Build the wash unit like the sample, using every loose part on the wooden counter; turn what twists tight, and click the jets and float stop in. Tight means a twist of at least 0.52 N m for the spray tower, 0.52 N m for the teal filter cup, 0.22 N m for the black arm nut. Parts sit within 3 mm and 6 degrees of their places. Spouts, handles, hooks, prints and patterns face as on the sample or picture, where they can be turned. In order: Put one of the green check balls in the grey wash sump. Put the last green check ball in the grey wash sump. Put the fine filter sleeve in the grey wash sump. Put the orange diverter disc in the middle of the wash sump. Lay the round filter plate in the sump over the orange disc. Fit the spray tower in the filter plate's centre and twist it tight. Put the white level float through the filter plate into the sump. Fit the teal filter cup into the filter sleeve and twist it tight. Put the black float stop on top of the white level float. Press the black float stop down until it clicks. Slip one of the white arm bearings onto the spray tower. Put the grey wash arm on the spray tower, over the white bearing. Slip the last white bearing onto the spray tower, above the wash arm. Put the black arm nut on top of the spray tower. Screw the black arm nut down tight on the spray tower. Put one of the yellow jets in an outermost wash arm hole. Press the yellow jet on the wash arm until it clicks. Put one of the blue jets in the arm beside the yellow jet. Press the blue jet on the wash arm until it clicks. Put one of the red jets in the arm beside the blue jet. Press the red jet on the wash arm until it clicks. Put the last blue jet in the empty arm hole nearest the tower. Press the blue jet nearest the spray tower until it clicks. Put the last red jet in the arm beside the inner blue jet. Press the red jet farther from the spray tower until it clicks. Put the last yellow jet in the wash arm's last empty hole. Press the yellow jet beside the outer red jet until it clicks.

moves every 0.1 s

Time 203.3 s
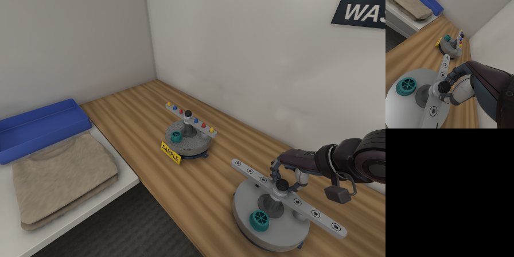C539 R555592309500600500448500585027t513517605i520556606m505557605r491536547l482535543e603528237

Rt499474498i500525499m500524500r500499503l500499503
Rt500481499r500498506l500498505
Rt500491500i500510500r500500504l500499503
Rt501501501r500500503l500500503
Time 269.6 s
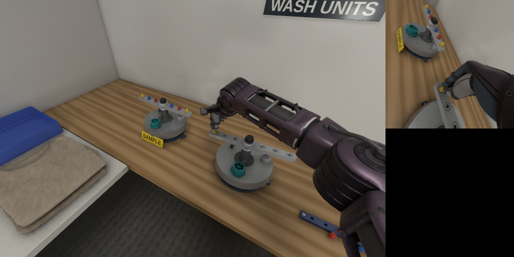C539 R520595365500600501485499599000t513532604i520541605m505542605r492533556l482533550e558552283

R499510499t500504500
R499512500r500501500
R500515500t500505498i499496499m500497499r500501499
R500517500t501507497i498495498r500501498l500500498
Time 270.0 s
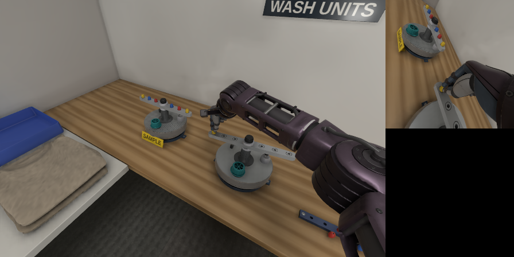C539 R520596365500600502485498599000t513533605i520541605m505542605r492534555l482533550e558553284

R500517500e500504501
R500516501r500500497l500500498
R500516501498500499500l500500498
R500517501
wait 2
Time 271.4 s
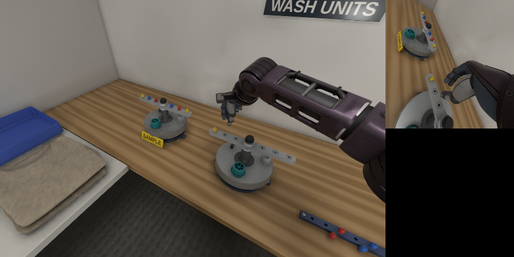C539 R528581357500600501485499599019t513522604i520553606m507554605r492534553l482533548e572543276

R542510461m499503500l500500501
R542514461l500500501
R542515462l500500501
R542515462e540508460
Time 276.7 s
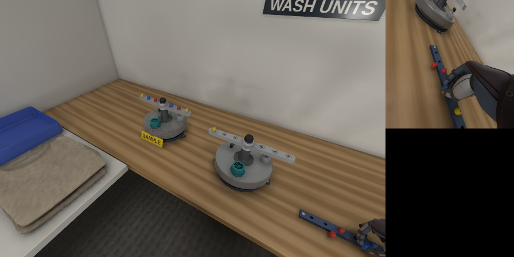C539 R610625285500600500485500599006t513529604i520547605m505548605r492534552l483533547e613563199

R480461509t501512496m500493497r500500498
R469462515
R461467519t501513496r500500498l500500498
R456474522t502515495i498492498m500492497r500500498
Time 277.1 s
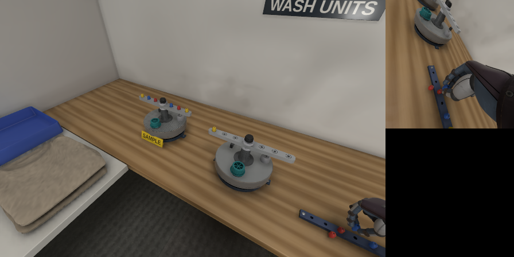C539 R597610291500600500485500599006t513529604i521546605m505548605r492534550l483533545e614559202

R454479523t502517494i497492497m500491496r500500498l500500498
R452482525i497491497r500501498e500491537
R453482526l500501499
R453482528t502518493
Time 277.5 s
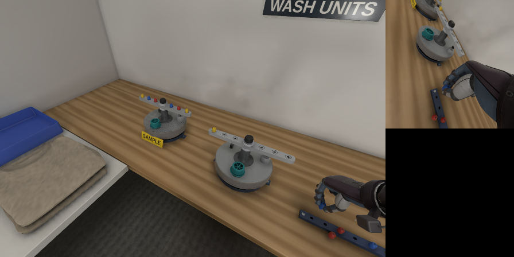C539 R581604300500600500485500599006t513529604i520546606m506548605r492534548l482533544e614557217

R454483530
R457483532m499490495r499501499l500501499
R458483533
R460483535e479488549
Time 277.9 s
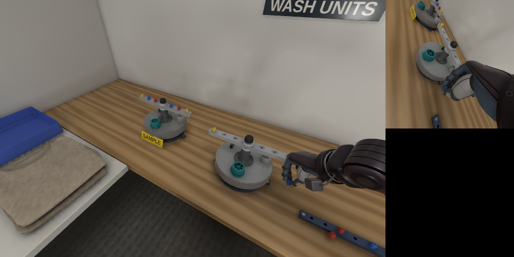C539 R562597315500600500485500599005t513529604i520547606m506548605r491535547l482535543e609554237

R461484537e476488547
R463484539e472489546
R464484540e469491544
R467484541e467490540
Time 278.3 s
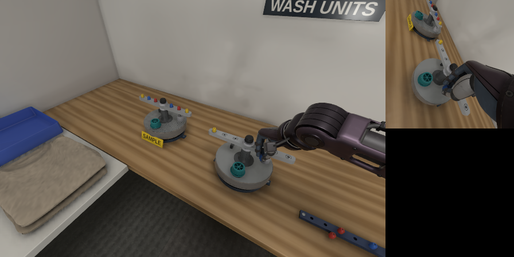C539 R547591331500600499485501599005t513529604i520547606m505548605r491535547l482535543e598550256

R468484542e464491538
R468485544e460491536
R468486544
R469493543
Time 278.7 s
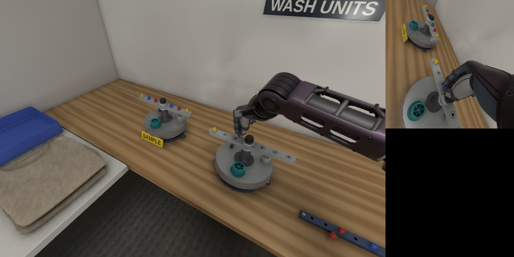C539 R535585349500600499485501599005t513529604i520547606m505548605r491535547l482535543e582546271

R471501541
R478512531
R488520516
R497519504
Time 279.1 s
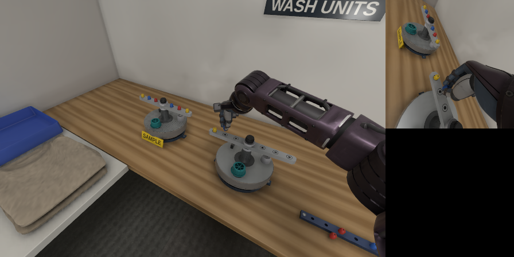C539 R528590359500600500485500599005t513529604i520547606m505548605r491535547l482535543e568549279

R501511499
hold
hold
hold
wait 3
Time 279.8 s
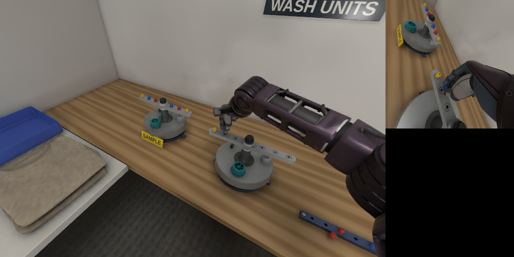C539 R528592359500600500485500599005t513529604i520547606m505548605r491535547l482535543e568551279

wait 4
R499499499
hold
hold
R499500498502500501500
R500501498506500502500t502517494r500501500
R500502497507500503500
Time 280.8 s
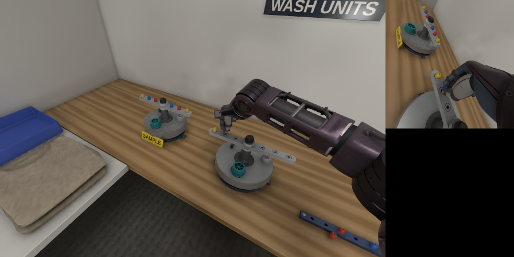C539 R528592359498600505485495599006t513529604i520547606m505548605r491536547l482535543e570551278

R500504498
R499505499
R499506500
R499506499
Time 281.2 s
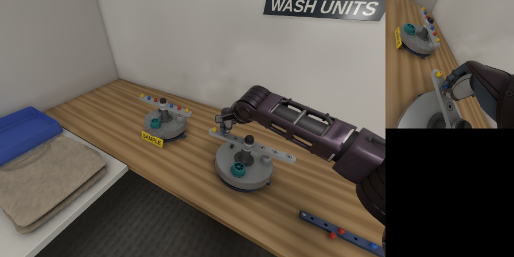C539 R528594359497600507485493599006t513529604i520546606m505548605r491536547l482535543e572553277

R499506499
R499506499
hold
R499502499
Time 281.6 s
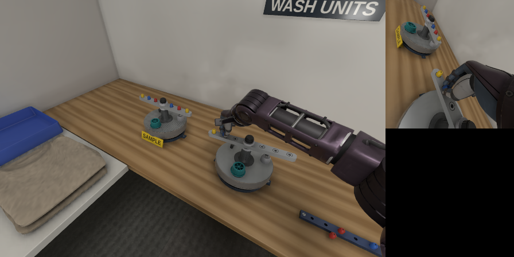C539 R528596359497600507485492599006t513529604i520546606m505548605r491536547l482535543e572555278

hold
hold
hold
R500501501
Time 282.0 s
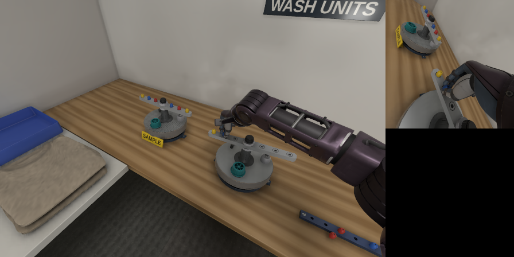C539 R528596359497600507485492599006t513529604i520546606m505548605r491536547l482535543e572555278

R501501502t501513496i499494498m499492496
Rt500505499i500498499m500497499
Rt500499500i500501500m500501500
Rt500497500i500503500m500504500
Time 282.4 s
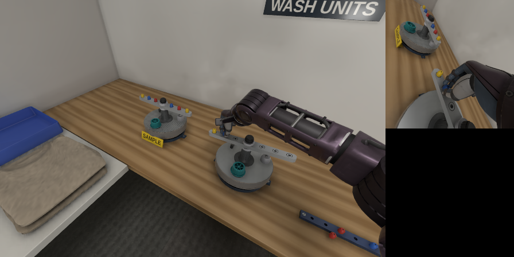C539 R528596359497600507485492599008t513528605i520548606m505549605r491536547l482535543e572555278

R500499500t500495500i500505500m500505500
R500489500t500494500i500508500m500506500r500500501l500500502
R499480500t500505500i500498500m500496500r500498508l500498507e498486501
R499482499496500498500t500507500i500494500m500495500
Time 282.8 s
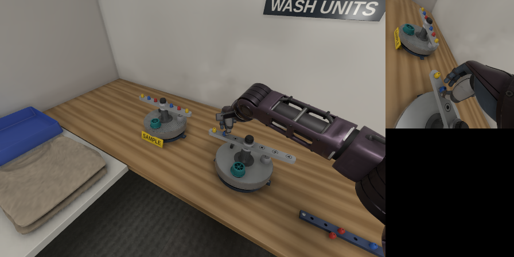C539 R528593359497600507485493599017t513524605i520553606m505554605r492535549l482534545e572553278

R499491500493500497500t500507500m500495500
R498499500494500497500t500506500i499492499m500495500
Rt500505500m500495500
R499503499t500505500m500495500
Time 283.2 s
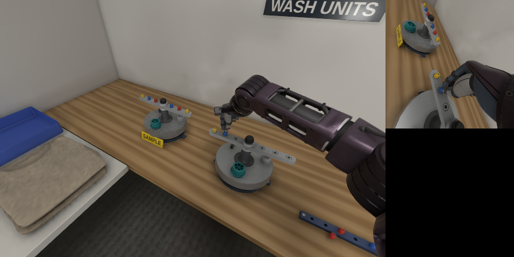C539 R528591359500600500485500599000t513533605i520543605m505545605r492534555l482533550e568550279

R500507499t500503499m500498499
R500510499t501510496i499494498m500496498r500500499l501500499
R499510500t502517493i498491497m499493496r500500497l501500498
R499510500t502518492i498490496m499492496
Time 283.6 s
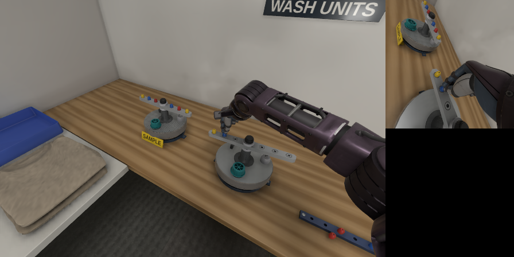C539 R528594360500600500485500599000t512537604i520542605m505542604r492534553l482533548e569552279

R499512499t501511496i498493497m500496498l501500498
R500515500t501505498i498496498m500498499r500500498l500500498
R500518501
R500518501r500501499l500501499
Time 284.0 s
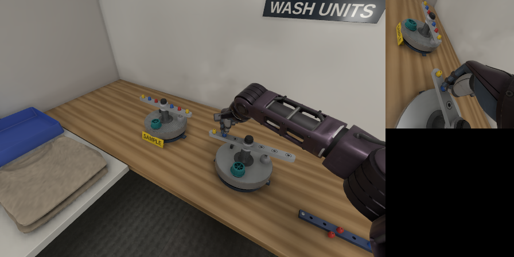C539 R528595360500600502485498599000t512539603i521542605m504542604r492534551l482533546e569553281

hold
hold
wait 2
R500505502
R501493501498499500500i498496499
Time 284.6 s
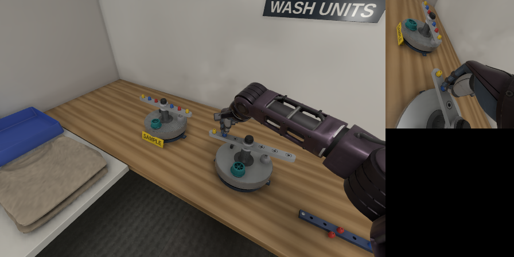C539 R528595360500600501485499599000t512539603i520542605m504542604r492535551l482534546e569553280

R503479498499496500500t501498501i499500500m501502501r500500501l500500501
R505469490500491500500t500489501i500509500m501510501r500500502
R512474475500486499500t500483501i501515501m501515501l500500502e527487484
R521486462500483500500t501484501i501515501r500500502e541495476
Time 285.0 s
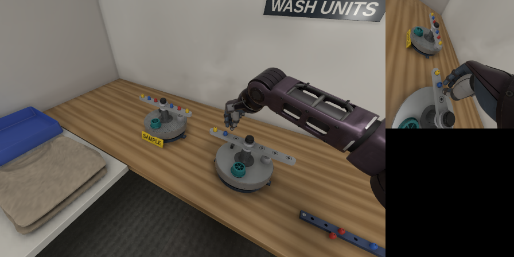C539 R531586355500600500474500597006t512530604i520548606m505551605r492535553l482534547e574548276

R527501455500483500500i500511499m500508500r500500502e547504470
R528510453499484500500l500500501e547510464
R528516453499485500500t500498500i499502499l500500501
R528517454499485500500r500499501
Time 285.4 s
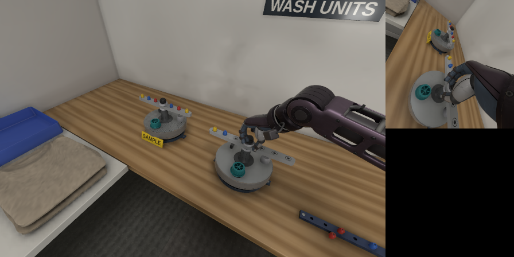C539 R543589335500600501451500587026t513520605i520559605m505558605r492535555l482534549e592551263

R529518455499485500500
R531519456499486500500
R533519458499486500500l500499501
R535520460499485500500
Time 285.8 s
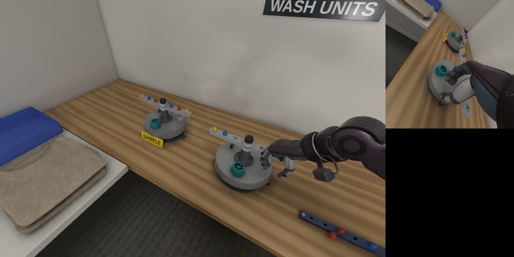C539 R556596318500600500435500576026t513520605i520559605m505559605r492534555l482533549e605559246

R536520463499485500500e518513460
R539521466500485500500e515512460
R541521469500485500500e511511465
R543521472500486500500l501500500
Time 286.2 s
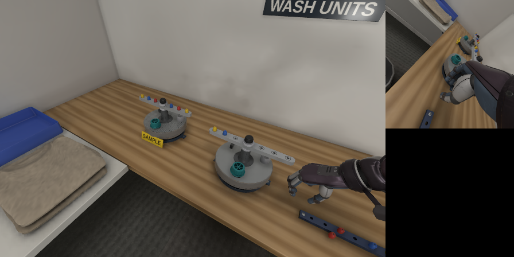C539 R573605304500600501420499561026t513520605i520559605m505559605r492534555l482533550e611564230

R544521475499486499500
R545522477499486499500
R542524479500485499500
R537527481500486500500e501505492
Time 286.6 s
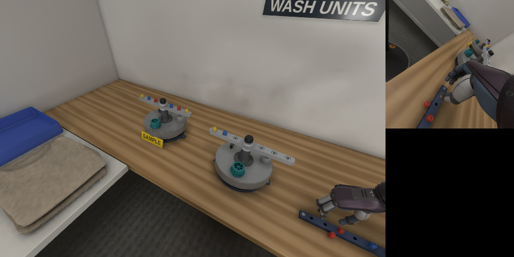C539 R591614295500600501410499544026t513520605i520559605m505559605r492534555l482533550e612568222

R524527487500490500500e500503497
R511524494500494499500e499504501
R502515499e499503503
R499505500500499499500
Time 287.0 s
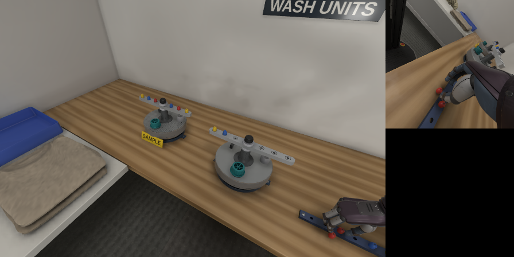C539 R596622293500600500407500537026t513520605i520559605m505559605r492534555l482533550e612570222

R499500500
hold
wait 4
R498507500
R498515500
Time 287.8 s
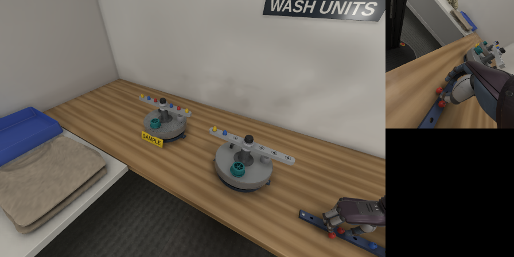C539 R595623293500600500407500537026t513520605i520559605m505559605r492534555l482533550e612570222

R499519500
R499517500t500505500i500495500m500495500
R499510500
R499503499500499500500t500505500i500495500m500495500
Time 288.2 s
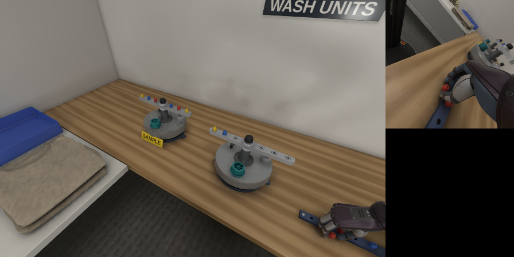C539 R595630293500600500407500537022t513522605i520557605m505556605r492534555l482533550e611573223

Rt500505500i500495500m500495500
R499499500500500500500t500505500i500495500m500495500
Rt500505500i500495500m500495500
Rt500505500i500494500m500495500
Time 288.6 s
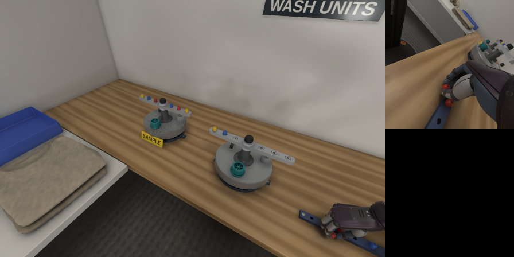C539 R595630293500600500407500536010t513528605i520550606m505550605r492534555l482533550e611573223

Rt499500500i500494500m500499500
Rt500505498i500498499m500498499
Rt501513495i499496497m499495497r500500498l500500498
Rt503520492i498494496m499492496
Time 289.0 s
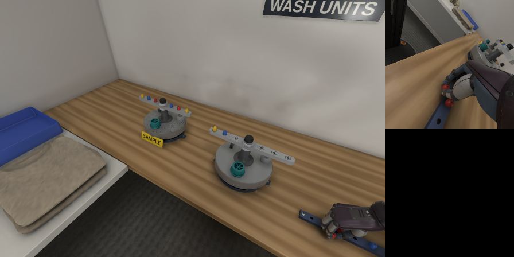C539 R595630293500600500407500536008t512527605i520548606m505549605r492534555l482533550e611573223

Ri498492497r500500497
Rt502517494i498491497l501500498
Rm500492496r500500498
R498492500500502500500t501515494i498490496r500500498l501500498
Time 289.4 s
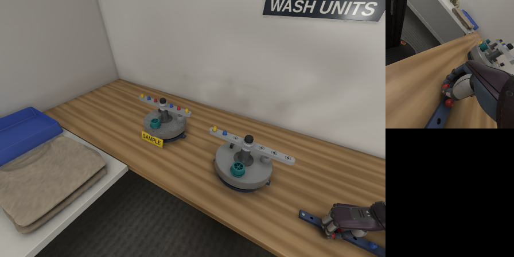C539 R595630293500600500407500536005t513531604i520549605m505548605r492533552l483533547e611573223

R498479501500506500500r500500498l500500498
R495465504500511499500
R491458507500515499500r500500498l500500498
R486457513500518500500e504478496
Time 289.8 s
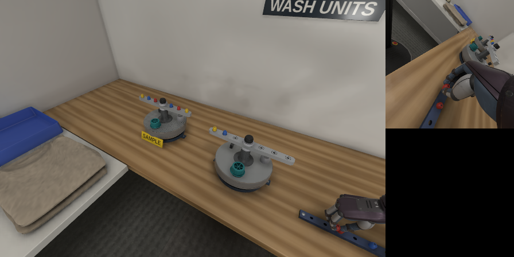C539 R594618294501600500413500549005t513530604i520548605m505548605r492533550l482533545e612568220

R481460518500519501500e502480503
R475465524500519501500r500501498l500501499
R470470529500518500500
R467475533500518500500
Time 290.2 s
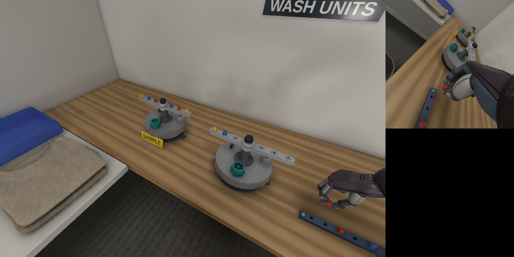C539 R585604303500600500428500570005t513530604i520548605m505548605r492534548l482534544e613561224

R464478535500519500500
R463480536500519500500r499501499l500501499
R463480537500518500500e487482536
R463480537500518500500e483480539
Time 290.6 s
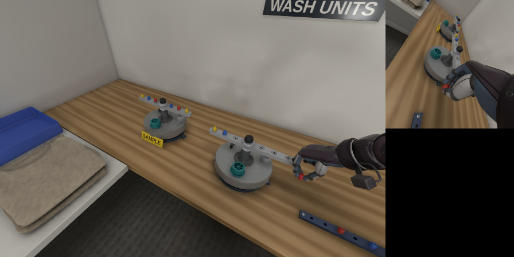C539 R571595318500600499448501586005t513530604i520548605m505548605r492535547l482535543e609555238

R463481536500518500500e479480540
R462481536501518500500e476482539
R463480537501519500500e471481540
R462481536501519500500e467481539
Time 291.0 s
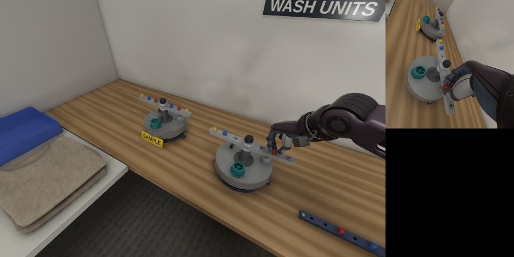C539 R556587333500600499471501596005t513530604i520548605m505548605r491535547l482535543e599547254

R463482536500519500500e462483539
R464485535501519500500e460485536
R467490532501519500500
R472501527501518500500
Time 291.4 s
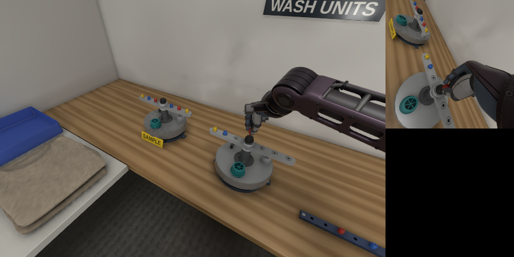C539 R543582347500600499498501600005t513530604i520548605m505548605r491535547l482535543e583541269

R478513521500518500500
R485522513500516500500
R492525506501510500500
R498520501501505500500
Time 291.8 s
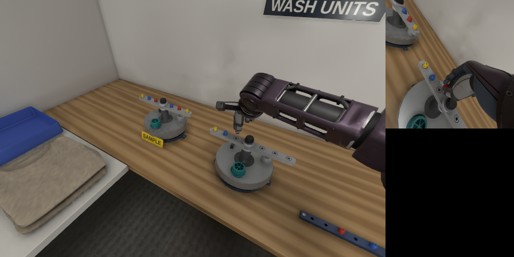C539 R537589354500600499519501598005t513530604i520548605m505548605r491535547l482535543e573544276

R499510499
hold
hold
R499500499
